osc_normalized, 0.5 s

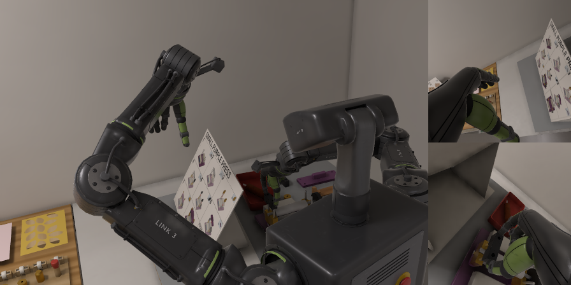R 464 -191 151, 1 2 -100, 97 -25 0, 33, tips 15 14 124, 15 79 125, 6 45 63, -10 43 56, -22 41 51. L 456 118 469, 0 0 -100, -100 0 0, 96, tips 15 12 123, 21 -106 124, 4 -106 125, -13 -107 122, -28 -104 102. Base. Camera -400 550 912, 75 -48 -45, -57 -82 -8

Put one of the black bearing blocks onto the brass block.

[-0.002, -0.001, -0.022, 0.000, 0.000, 0.000, 0.63, -0.006, 0.001, -0.001, 0.000, 0.000, 0.000, 0.000, 0.000, 0.000, 0.000, 0.000, 0.000, 0.000, 0.000, 0.000, 0.000, 0.000, 0.000, 0.000, 0.000, 0.000, -1.00, 0.000, 0.000, 0.000, 0.000, 0.000, 0.000, 0.000, 0.000, 0.000, 0.000, 0.000, 0.000, 0.000, 0.000, 0.000, 0.000, 0.000, 0.000]
